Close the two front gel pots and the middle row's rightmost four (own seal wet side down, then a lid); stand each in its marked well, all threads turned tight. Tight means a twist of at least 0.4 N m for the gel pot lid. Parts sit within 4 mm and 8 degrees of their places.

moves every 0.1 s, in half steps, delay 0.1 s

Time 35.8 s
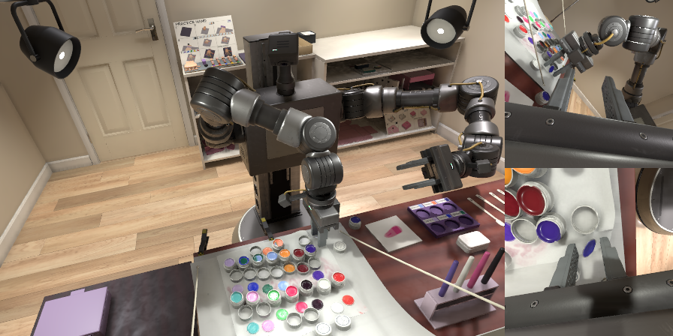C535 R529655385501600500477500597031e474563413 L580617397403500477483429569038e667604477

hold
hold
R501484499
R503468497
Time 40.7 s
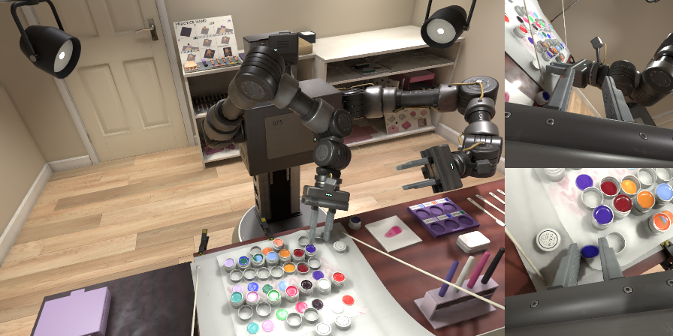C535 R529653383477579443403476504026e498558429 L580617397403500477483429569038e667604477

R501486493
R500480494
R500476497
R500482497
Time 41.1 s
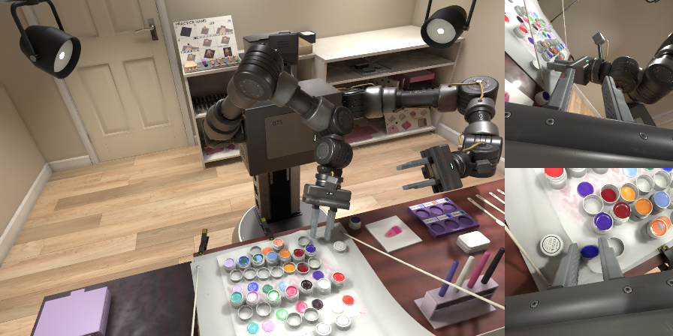C535 R529650382477579443403476504026e497557429 L580617397403500477483429569038e667604477

hold
R500500500
hold
hold
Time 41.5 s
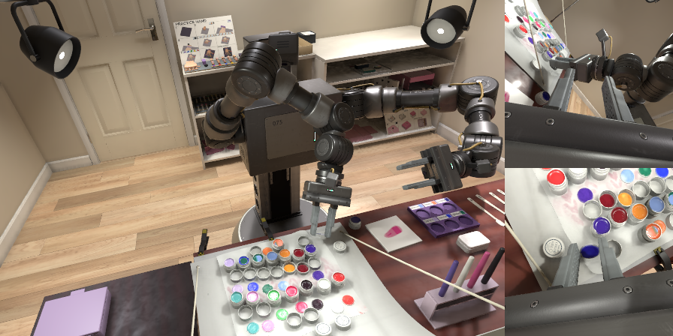C535 R529648382478579443403476504026e496556430 L580617397403500477483429569038e667604477

R500478500 L476502497
R500460500503500497500 L451504491
R506454503515500481500 L436504490e477490463
R513464506531500463500 L441504490e477490466
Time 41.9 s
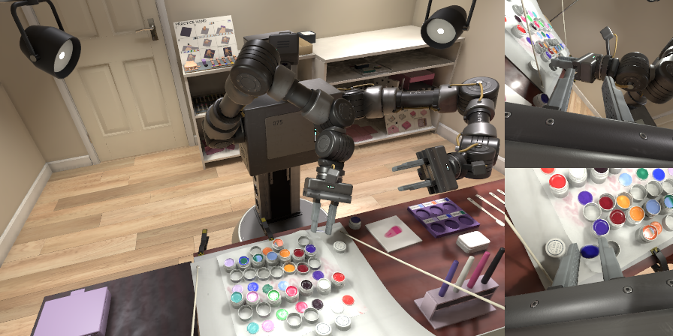C535 R529644382478580444403476504026e495554431 L575618396403500477484429569038e665604474

R519472509543498447500 L450504493e480492471
R522476512548498441500 L463504493
R523474513551498438500 L479502497
R526470513552498437500
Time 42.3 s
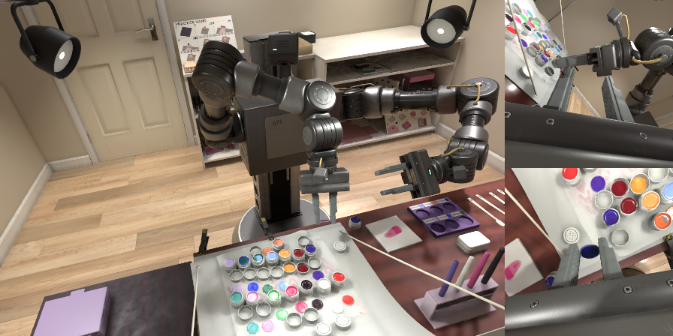C535 R533638384506594467400507501026e471553423 L565618394403500477483429569038e661603468

R527470511552496437500e374570442
R529468510551496438500
R532468510552498437500
R534470510552498437500
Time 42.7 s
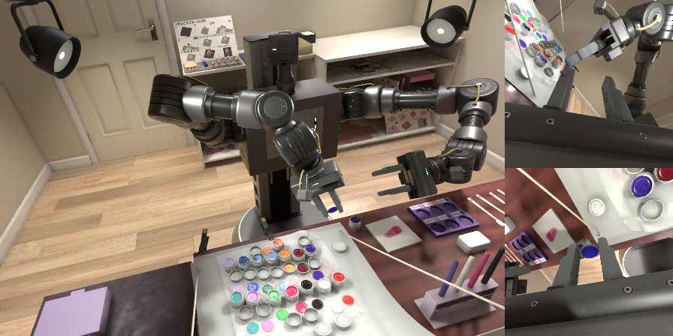C535 R538631386546589501412546509026e446565411 L564618394403500477483429569038e661603468

R536474508552498437500
R537474510552498437500
R536476511552498437500
R536478511552498437500
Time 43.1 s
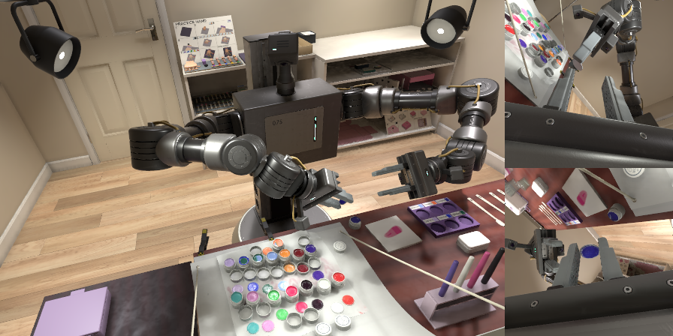C535 R546625389581551530441574533026e430597399 L564618394403500477483429569038e661603468

R533480511552498437500e490654478
R532480510552498437500
R530482508545498444500
R529486507538498456500
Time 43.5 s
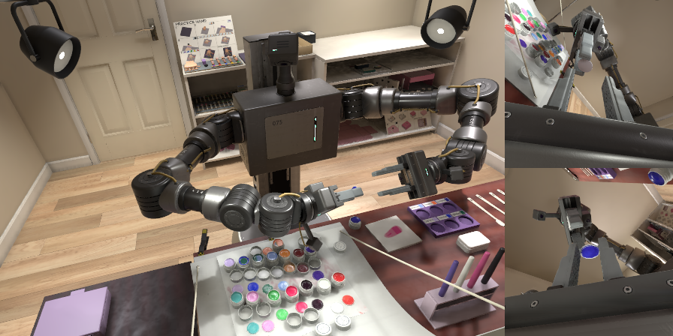C535 R552621390591507540469577556026e429619396 L564619394403500477483429569038e661603468

R519492503521498473500
R509498502
hold
R500500503501500499500
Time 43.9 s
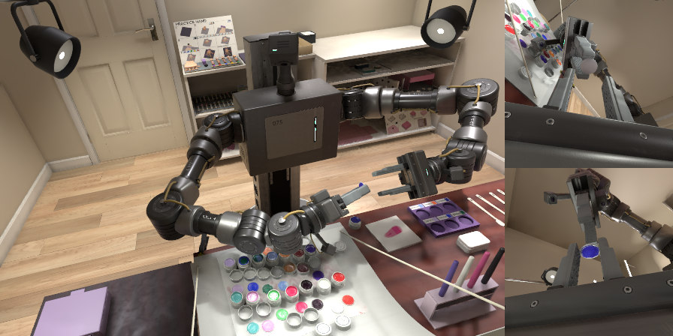C535 R556619391590482541483571568026e434635395 L564619394403500477483429569038e661603468

hold
hold
L476500494
L451500488500502500500
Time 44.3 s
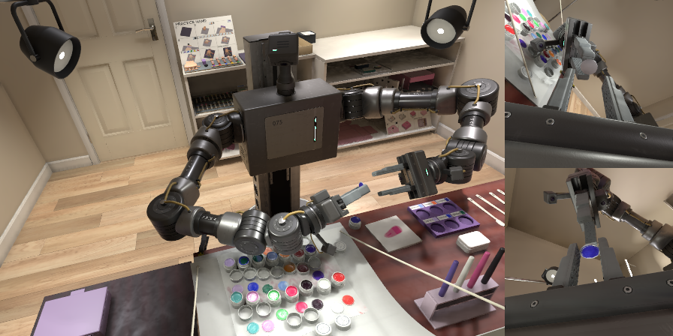C535 R556619391589481541484571569026e434635395 L564619394403500477483429569038e661603468

L447500487
L460498491e478492474
L480498495
hold
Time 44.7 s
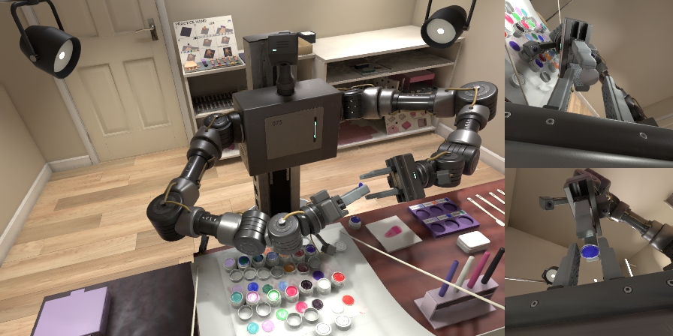C535 R556619391589481541484571569026e434635395 L555619392403500478484429569038e657603462

L500500500
L501500501500500500485
hold
hold
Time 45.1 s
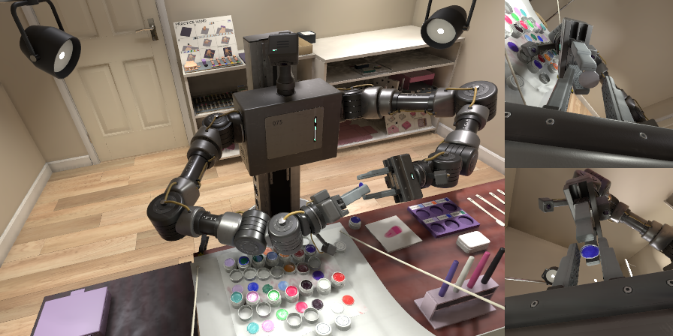C535 R556619391589481541484571569026e434635395 L554619392403500478484429569031e656602461

hold
hold
hold
R500500500500500500516
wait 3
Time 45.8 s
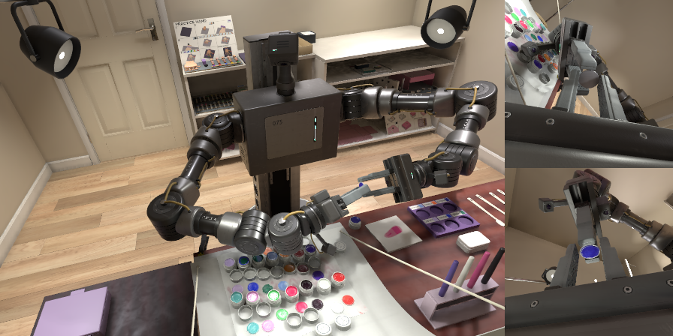C535 R556619391589481541484571569037e434635395 L554618392403500478484429569026e656602461

R489500498
R471500493
R453504490497500506500 L509502502501500490500
R440512492492500515500 L527508509506500473500
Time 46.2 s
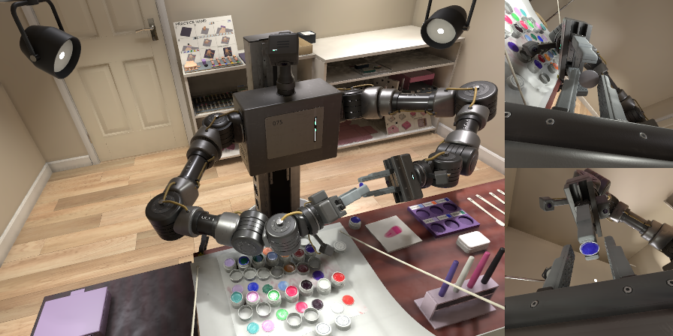C535 R554619390590481540484571569042e432636396 L554619392403500478484429569026e656602461

R437522495482498532500 L537516512510500453500
R440528497471496552500 L536526517515500436500e485404532
R442530493465496565491 L519534515516500426500e460392518
R439534490464496570500 L501540514517500421500e433392496
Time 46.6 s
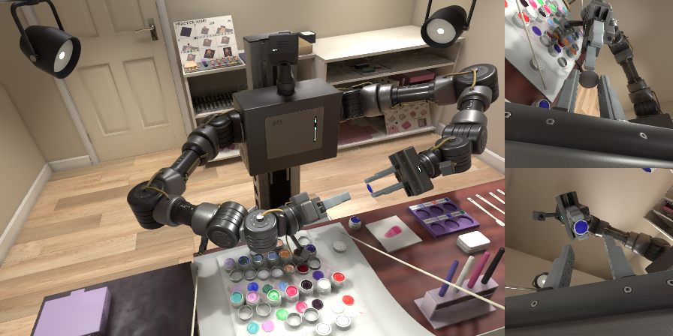C535 R542624389590505542468573560042e422623399 L560622394407529479464432564026e656589467

R434534489465496571500 L488540511517500421500
R433532488464496573500e530344530 L483538509517498421500
R432530489462496571500e548346536 L485536508519498420500e353398466
R430526488461496573500 L488532508519498420500e335420461
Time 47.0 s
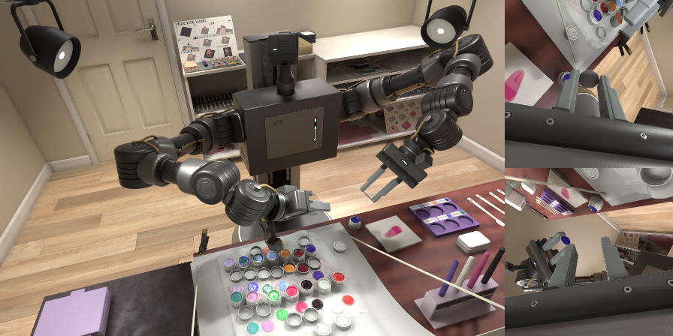C535 R529631387575555537434562542033e422594403 L559630396435575485433453557026e638567464

R430526485461496573500 L488532508517500421500e317438461
R428526484464496573500 L488532508517500421500
R430528485464494573500 L488534508515500436500
R430530485464494573500 L487538505508500464500
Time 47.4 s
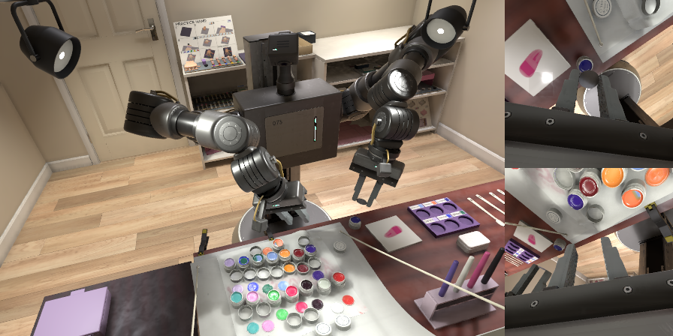C535 R514636384537591519409532528033e435568412 L558636398484599496416488552026e603553457

R447534487469496558500e584462517 L493534502502502486500
R471540493483498533500e538502494 L499520501
R487536496
R493522499
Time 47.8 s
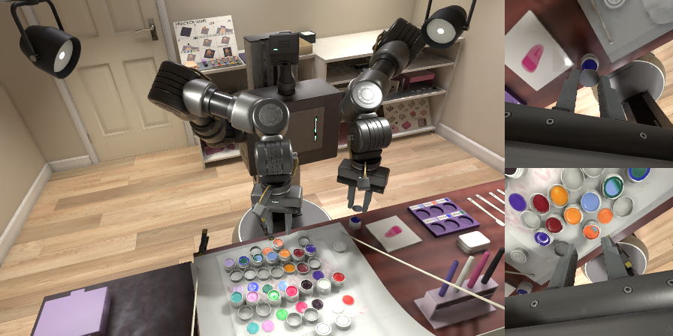C535 R503642381501600500402501522033e450559416 L557642398500600500415500552026e590554454

hold
hold
hold
R499520499 L500518500503500506500
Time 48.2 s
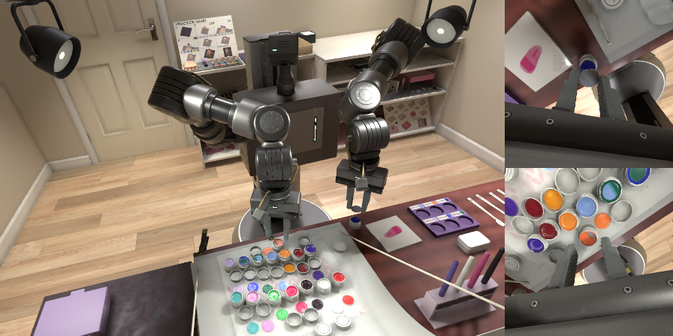C535 R503645381500600500402500522033e450560415 L556642398500600500415500553026e589554454

R500538497 L501536501506500508500
R501542499 L504542501505500507500
R501530499500500500490 L504534501502500504500
R499514501 L501522501
